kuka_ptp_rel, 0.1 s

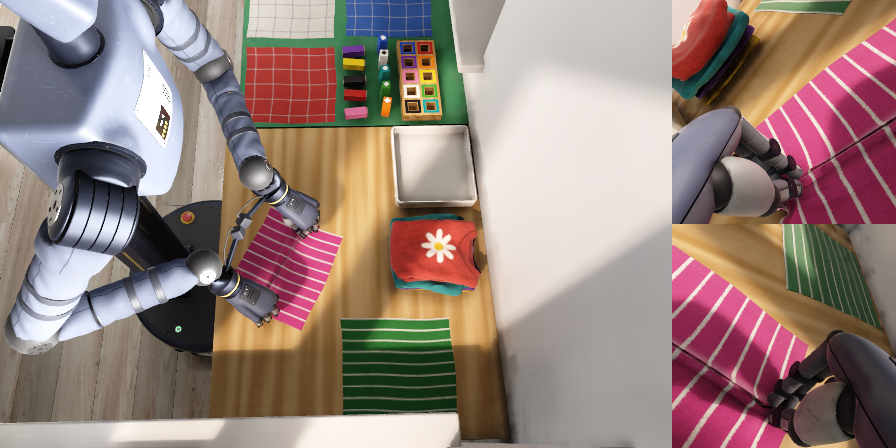R joints -41 20 -15 128 -27 -61 60, 259 -244 776, 0 0 -100, 90 -44 0, 0, tips 13 38 125, 20 51 126, 5 52 125, -12 47 122, -28 49 109. L joints 12 13 -69 104 -10 -69 48, 343 -66 776, 0 -1 -100, -90 44 0, 0, tips 16 -40 125, 23 -53 126, 4 -49 125, -12 -47 122, -28 -49 110. Torso joints 775. Base. Camera 403 -534 1985, 2 37 -93, 100 -3 1

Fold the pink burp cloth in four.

R: PTP_REL {A1 0.00, A2 -0.05, A3 -0.04, A4 0.02, A5 -0.07, A6 -0.03, A7 -0.01}
L: PTP_REL {A1 -0.02, A2 0.05, A3 0.01, A4 0.05, A5 0.01, A6 0.03, A7 0.01}
